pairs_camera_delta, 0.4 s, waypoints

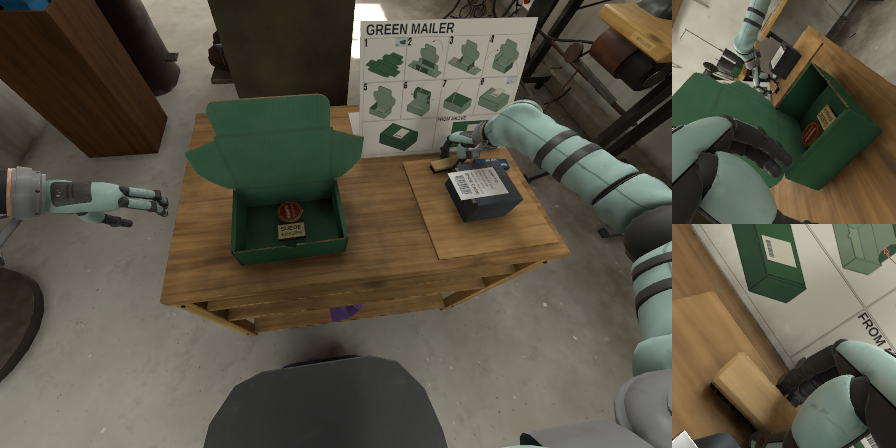R 304 -165 691, 0 57 82, -35 -77 53, 26, tips 13 18 104, 18 56 105, 3 56 105. L -324 -13 432, 10 27 96, -94 34 0, 51, tips 12 -7 104, 18 -71 105, 4 -71 105. Base. Head -8 46. Camera 536, 4 -49 -87

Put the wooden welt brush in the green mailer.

R: position x=-3 y=-22 z=-60 rotation rx=+0.1 ry=-0.4 rz=-0.9 grip=-15 thumb thumb_x=+1 thumb_y=+12 thumb_z=-3 index index_x=+0 index_y=-8 index_z=-2 middle middle_x=+0 middle_y=-4 middle_z=-1 | L: position x=+0 y=+0 z=+0 grip=+1 thumb thumb_x=+0 thumb_y=+0 thumb_z=+0 index index_x=+0 index_y=+0 index_z=+0 middle middle_x=+0 middle_y=+0 middle_z=+0 | base forward=+0 left=+0 turn_left=+0.0 | head pan=+0.1 tilt=+0.0
